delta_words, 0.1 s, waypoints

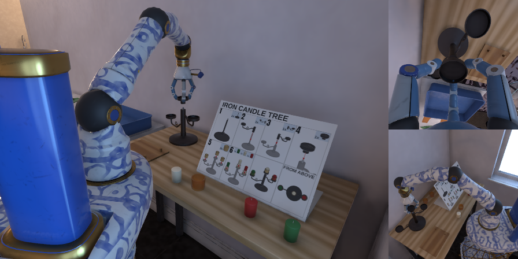R -51 285 1130, 0 100 0, -81 0 -59, 52, tips 0 -34 146, 28 17 146, -30 18 146. Base. Camera 511, 0 37 93, 100 -1 0

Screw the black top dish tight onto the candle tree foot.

R down 20 tipaway 0 close 14t500513496i485493495m516490494 B500500500
